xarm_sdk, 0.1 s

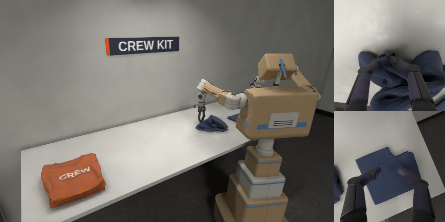R 539 -142 1001, 42 0 -91, 0 -100 0, 39, tips 0 -28 146, 0 27 147. L 472 335 844, -8 -4 -100, 65 -76 -2, 0, tips 0 6 146, 0 -9 145. Base. Camera -1187 874 1633, 92 -12 -37, -13 -99 1
right.set_servo_cartesian([538.9, -142.1, 1000.8, 179.9, -24.9, -0.2])
right.set_gripper_position(261)
right.move_thumb(0.0, -27.9, 146.4)
right.move_index(0.0, 27.5, 146.9)
left.set_servo_cartesian([472.1, 335.1, 843.8, -178.7, 4.9, 40.8])
left.set_gripper_position(0)
left.move_thumb(0.0, 6.1, 146.0)
left.move_index(0.0, -9.5, 145.0)
base.move(0.0, 0.0, 0.0)

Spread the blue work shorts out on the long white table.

right.set_servo_cartesian([539.1, -142.1, 1000.6, 179.9, -24.8, -0.2])
right.move_index(0.0, 27.5, 146.8)
left.set_servo_cartesian([474.6, 337.4, 853.5, -178.6, 4.9, 40.9])
left.move_thumb(0.0, -21.8, 127.7)
left.move_index(0.0, 27.9, 120.4)
base.move(0.0, 0.1, 0.0)
